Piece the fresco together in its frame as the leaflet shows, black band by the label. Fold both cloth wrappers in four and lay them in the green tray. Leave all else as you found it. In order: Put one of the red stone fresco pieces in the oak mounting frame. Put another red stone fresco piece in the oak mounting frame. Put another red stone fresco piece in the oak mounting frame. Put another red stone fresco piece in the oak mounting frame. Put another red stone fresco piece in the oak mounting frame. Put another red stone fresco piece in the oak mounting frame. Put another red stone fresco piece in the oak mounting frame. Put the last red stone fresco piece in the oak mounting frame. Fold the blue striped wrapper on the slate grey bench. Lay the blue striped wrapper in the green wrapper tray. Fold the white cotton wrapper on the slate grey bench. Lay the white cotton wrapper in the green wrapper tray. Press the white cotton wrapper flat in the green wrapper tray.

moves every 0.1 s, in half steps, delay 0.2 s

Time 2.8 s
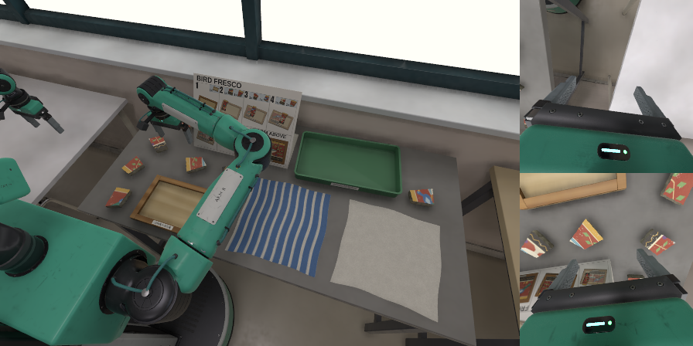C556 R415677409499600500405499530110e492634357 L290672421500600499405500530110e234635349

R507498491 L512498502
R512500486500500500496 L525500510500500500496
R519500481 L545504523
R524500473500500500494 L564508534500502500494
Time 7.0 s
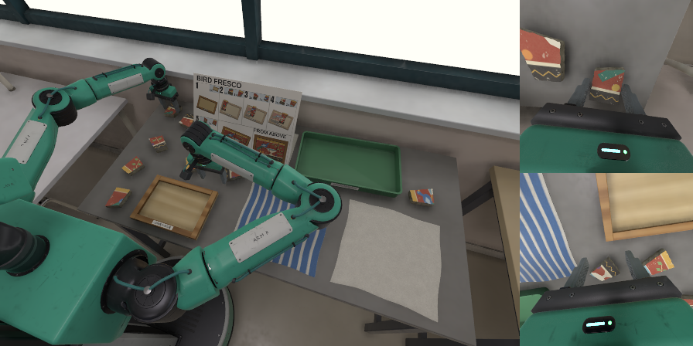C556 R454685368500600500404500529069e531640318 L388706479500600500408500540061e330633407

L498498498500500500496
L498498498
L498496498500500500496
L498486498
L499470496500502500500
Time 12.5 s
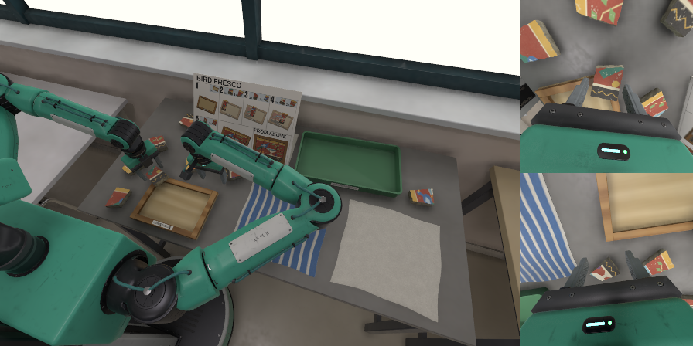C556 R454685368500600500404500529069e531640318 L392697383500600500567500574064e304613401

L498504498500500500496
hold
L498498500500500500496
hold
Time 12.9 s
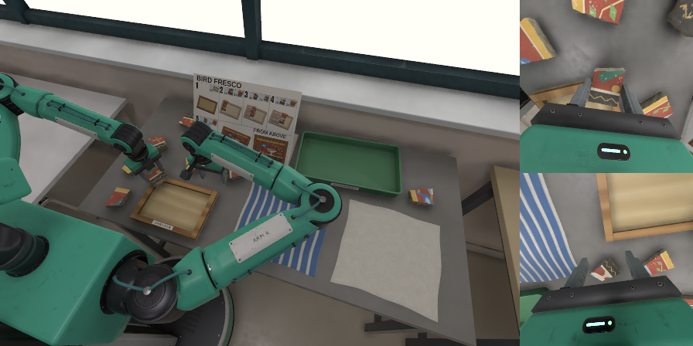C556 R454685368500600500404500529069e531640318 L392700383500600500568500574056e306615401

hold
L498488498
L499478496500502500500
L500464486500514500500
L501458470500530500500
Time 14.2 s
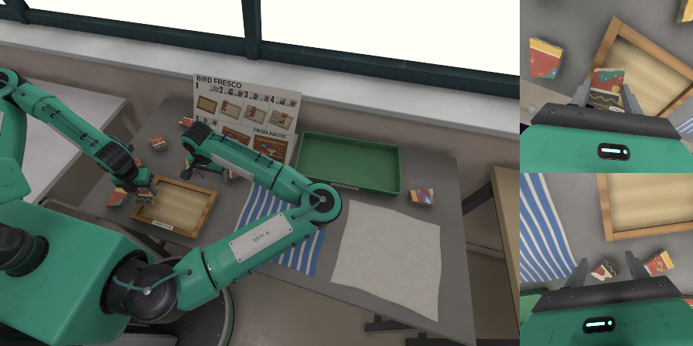C556 R454685368500600500404500529069e531640318 L392694356500600500599500487056e317612402

L500500488498510500500e506504501
hold
L498498500500500500500
hold
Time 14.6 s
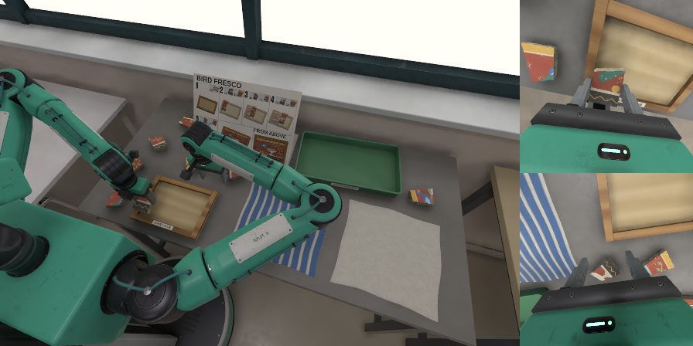C556 R454685368500600500404500529069e531640318 L393694352500600499597500476056e319612402

hold
L498504498
L500510498
L500518498
L500522498
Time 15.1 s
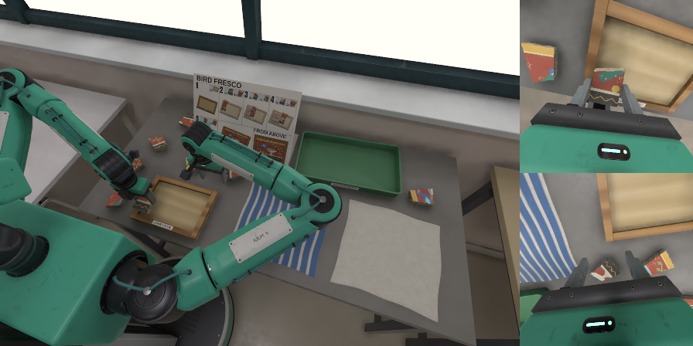C556 R454685368500600500404500529069e531640318 L393695353500600500597500476056e319612402

L498524498
L498520498
L496514497
L493512495
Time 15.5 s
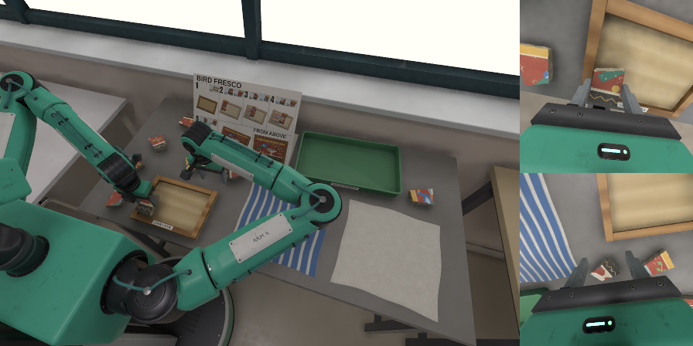C556 R454685368500600500404500529069e531640318 L393700352500600500597500476056e321616403

L492508497
L494504497
hold
L498500498
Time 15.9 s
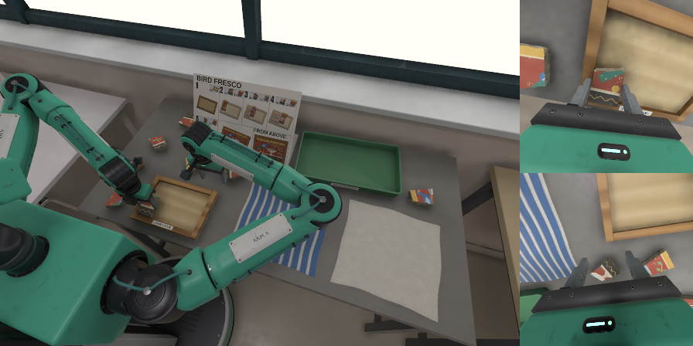C556 R454685368500600500404500529069e531640318 L392703352500600500597500476056e321618404

hold
hold
R488498498 L498502498500500500510
R472500498 L498500498500500500509
R450500497 L498490498
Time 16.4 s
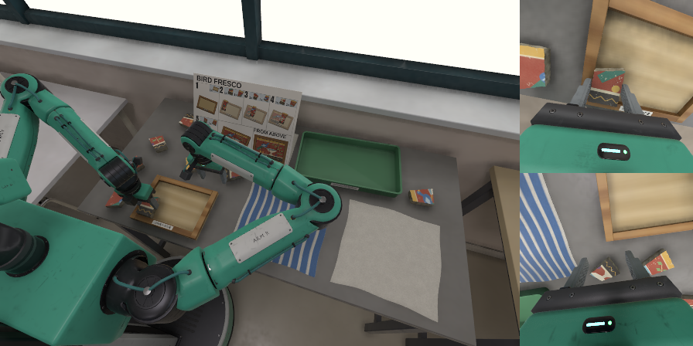C556 R453685368500600500404500529069e531640318 L392703352500600500597500476057e321618404

R432502496 L498476502
R412502495 L496458512502494500500
R396504492 L494446527500484500505
R388504491 L489454559500466500500e439476487
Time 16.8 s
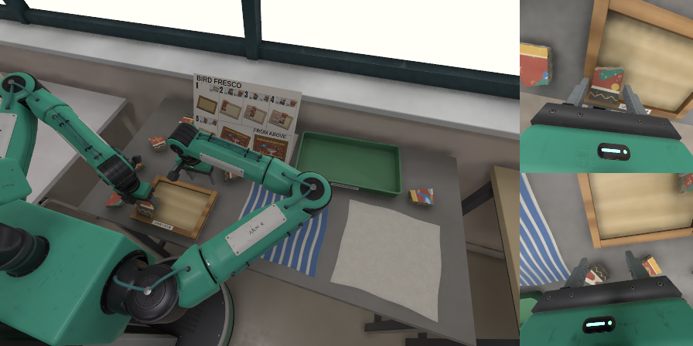C556 R439685367500600500404500529069e524640330 L392698353500600500598500478065e319615403

R382506492 L486468591500450498507e423488486
R382506494 L484478605500442498500e425498487
R382508494 L484482607500440500504
R373508483e389492576 L495478616500434502500
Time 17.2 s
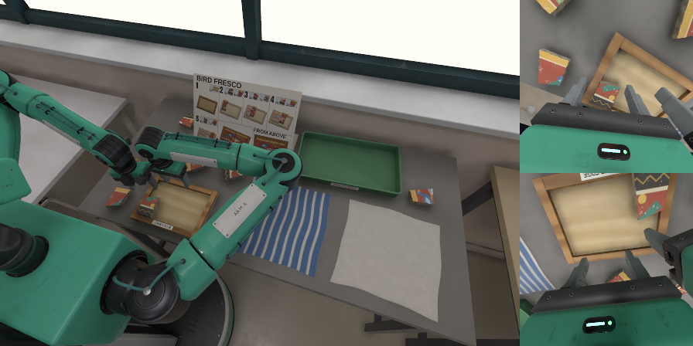C556 R418687366501600500404501529069e511639344 L390691367500600500600500505073e309612401

R362512477 L504476620495430509504
R365514482 L501480613493430517500
R380512492 L492486608494432513504e514488500
R390510493 L488488605497436508500
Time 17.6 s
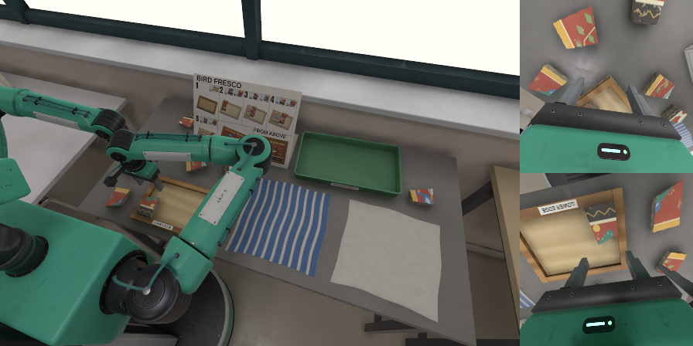C556 R393689364496600498405497531069e492640357 L386688390505600501589495546081e292614397

R394510492 L486488603501440506500
R406510492 L487492589501448504500
R424508495502500500500 L491494571502458502503
R448506496 L495494550502470500500e508502503
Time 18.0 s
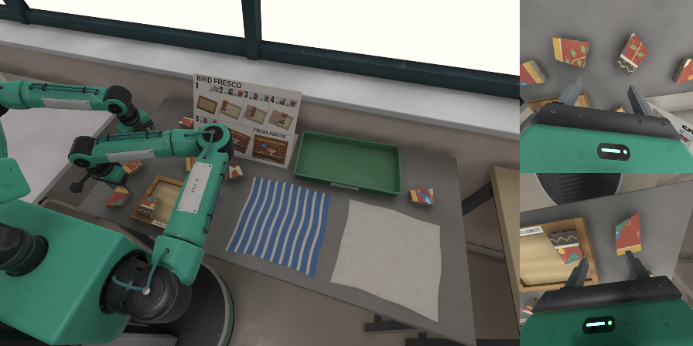C556 R367692362501600499404501529069e459639369 L382686415500600500556500583085e293613397

R468504495 L498496528502482500500e506496501
R484500496 L500496512502492500500
R496498497
L502498498500500500500
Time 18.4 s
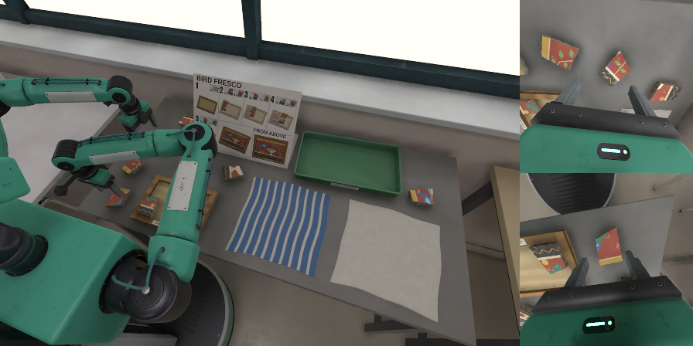C556 R359693361501600500404501529069e452639370 L381685423500600500543500590088e293613397

hold
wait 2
R503498496
R505498497 L503498496
hold
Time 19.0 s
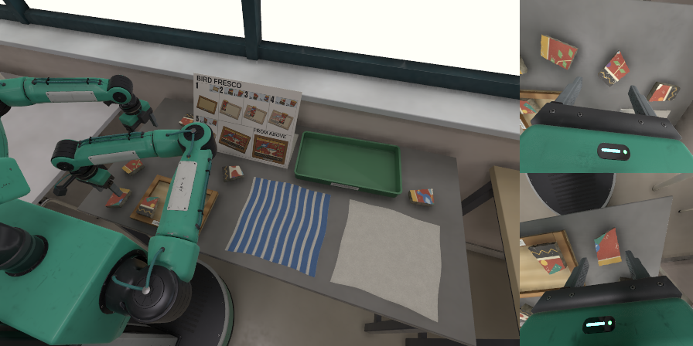C556 R358693361500600500404500529069e451639370 L381685423500600500542500591088e294613398

hold
hold
R498510498500500500497
R496524497
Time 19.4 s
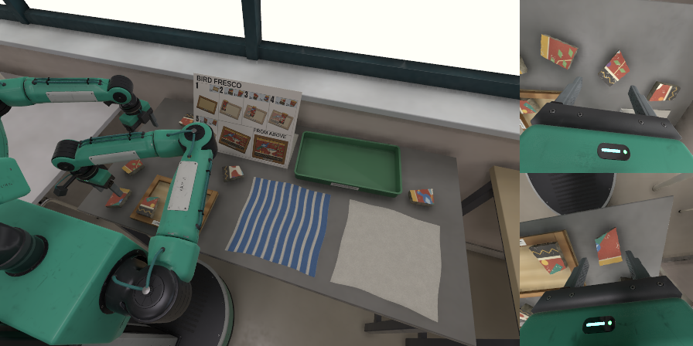C556 R359693361500600500404500529069e452639370 L381685423500600500543500591088e294613398

R494542497500500500497
R494552499
R496548497
R500532498502500502496
